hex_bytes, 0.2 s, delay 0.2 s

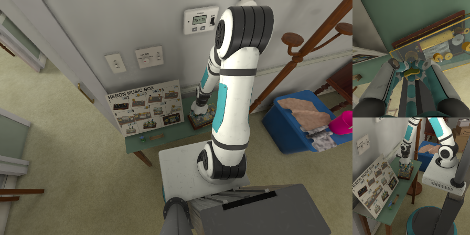R 145 814 454, 0 100 0, 58 0 -82, 9, tips 0 -13 145, 13 -4 146, 8 11 145, -7 10 145, -15 -5 147. Camera 915, 0 88 47, 100 0 0

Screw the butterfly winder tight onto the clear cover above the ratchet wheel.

7FF7FE8027FF800840F7680080080080F7FF80280D8068078008008007F07FA80C
